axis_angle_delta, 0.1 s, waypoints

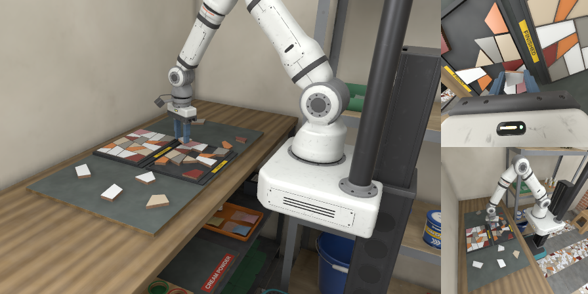R 542 -32 75, 0 0 -100, 94 -35 0, 40. Base. Camera -115 985 573, 41 -82 -40, -89 -46 4

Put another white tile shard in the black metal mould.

position: -0.1 11.2 -1.0; rotation: 0.01 -0.01 1.00 22.3; gripper: 3.3
base: 0.1 0.0 0.0
